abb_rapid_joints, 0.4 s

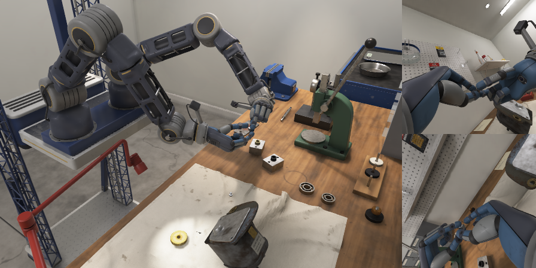R joints 10 43 22 117 -19 -58 107, 801 30 229, 52 84 15, 81 -43 -40, 8, tips 12 24 105, 13 54 105, 5 37 62, -8 34 55. L joints 36 63 39 84 -99 -67 55, 808 47 233, 19 -89 -41, -40 31 -86, 0, tips 13 -33 104, 14 -46 105, 5 -38 54, -8 -36 48. Torso joints 626. Camera 1123 -674 704, -48 70 -54, 83 56 -1
T_ROB_R: MoveAbsJ [10.1,43.0,22.1,117.5,-18.8,-57.9,106.6], vmax, fine, tool0;
T_ROB_R: g_MoveTo 8.5;
T_ROB_R: Set_thumb [12.3,24.1,104.7];
T_ROB_R: Set_index [12.9,53.8,105.1];
T_ROB_R: Set_middle [5.2,36.6,62.3];
T_ROB_R: Set_ring [-8.3,33.8,55.4];
T_ROB_L: MoveAbsJ [36.0,63.1,39.3,84.4,-98.8,-66.9,54.8], vmax, fine, tool0;
T_ROB_L: g_MoveTo 0.0;
T_ROB_L: Set_thumb [13.1,-32.8,103.7];
T_ROB_L: Set_index [13.7,-46.3,105.5];
T_ROB_L: Set_middle [5.2,-38.0,54.1];
T_ROB_L: Set_ring [-8.4,-35.8,47.8];
Set_torso [626.3];

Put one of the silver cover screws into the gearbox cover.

T_ROB_R: MoveAbsJ [12.7,43.1,25.1,117.3,-21.1,-54.7,113.5], vmax, fine, tool0;
T_ROB_R: g_MoveTo 0.4;
T_ROB_R: Set_thumb [12.8,30.7,104.2];
T_ROB_R: Set_index [13.4,49.8,104.6];
T_ROB_R: Set_middle [5.2,36.6,63.2];
T_ROB_R: Set_ring [-8.3,33.8,55.5];
T_ROB_L: g_MoveTo 0.4;
T_ROB_L: Set_thumb [13.1,-35.9,102.5];
T_ROB_L: Set_index [13.7,-42.9,104.1];
T_ROB_L: Set_middle [5.2,-37.1,56.6];
T_ROB_L: Set_ring [-8.4,-34.6,50.6];
